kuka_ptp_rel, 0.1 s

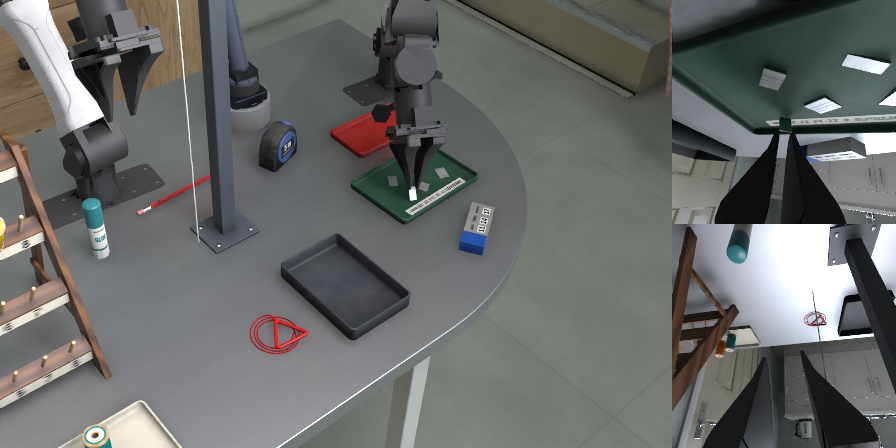R joints 9 -40 104 84 98 2, 195 -299 238, 54 -5 -84, -6 99 -9, 30. L joints 38 -3 134 13 99 11, 339 104 34, 56 -24 -80, 41 91 1, 10. Camera 1068 -639 866, -58 47 -67, 60 80 4

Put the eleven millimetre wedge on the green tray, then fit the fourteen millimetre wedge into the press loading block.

L: PTP_REL {A1 0.00, A2 0.04, A3 0.13, A4 -0.23, A5 0.00, A6 0.00}
L: GRIP(0.0)
